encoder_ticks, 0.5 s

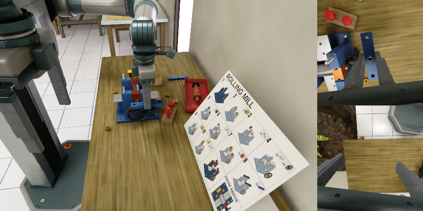R joints 11 110 7 124 -63 93 -146, 368 -477 1139, 0 0 -100, 0 100 0, 128. L joints 91 -6 -90 82 91 -89 -81, 539 -179 956, 1 0 -100, 17 -98 0, 24. Torso joints 694. Base. Camera 593 -789 1424, -1 79 -62, 100 2 0
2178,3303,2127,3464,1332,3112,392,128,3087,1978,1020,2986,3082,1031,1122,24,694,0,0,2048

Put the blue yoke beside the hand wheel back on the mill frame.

2177,3303,2128,3462,1332,3112,390,128,3131,2099,1064,3205,3138,992,1223,14,693,0,0,2048
